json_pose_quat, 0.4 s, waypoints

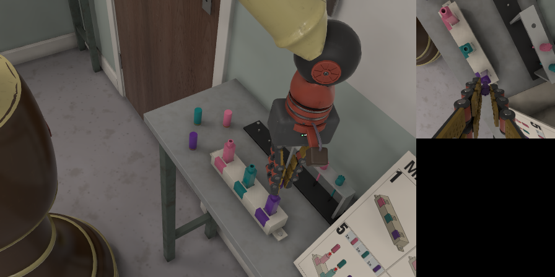R 474 -496 147, 0 0 -100, 86 -51 0, 14. Base. Camera 92 -730 729, 43 50 -76, 81 -59 7
{"arm": {"position": [0.474, -0.496, 0.147], "rotation": [0.002, -0.868, -0.496, 0.000], "gripper": 0.014}, "base": [0.000, 0.000, 0.000]}

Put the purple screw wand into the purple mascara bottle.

{"arm": {"position": [0.474, -0.496, 0.116], "rotation": [0.000, -0.868, -0.496, -0.001], "gripper": 0.010}}
